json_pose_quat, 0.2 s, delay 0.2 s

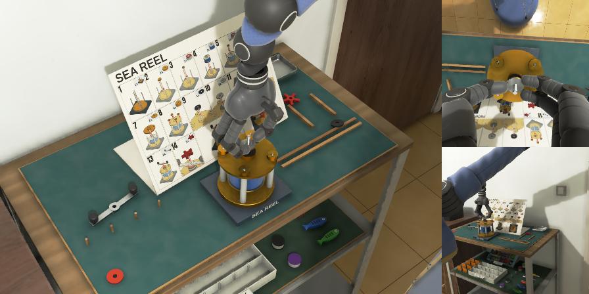R 620 -47 165, 0 0 -100, 15 99 0, 22, tips 0 -25 159, 15 19 160, -15 20 160. Base. Camera 54 594 1039, 49 -49 -72, -70 -72 1
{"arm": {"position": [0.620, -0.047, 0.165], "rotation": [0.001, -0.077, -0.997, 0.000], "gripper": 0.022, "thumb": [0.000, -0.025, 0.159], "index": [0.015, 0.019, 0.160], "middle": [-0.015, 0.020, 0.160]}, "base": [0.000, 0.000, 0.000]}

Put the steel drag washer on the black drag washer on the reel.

{"arm": {"position": [0.620, -0.048, 0.154], "gripper": 0.008, "thumb": [0.000, -0.020, 0.157], "index": [0.015, 0.017, 0.159], "middle": [-0.015, 0.015, 0.158]}}
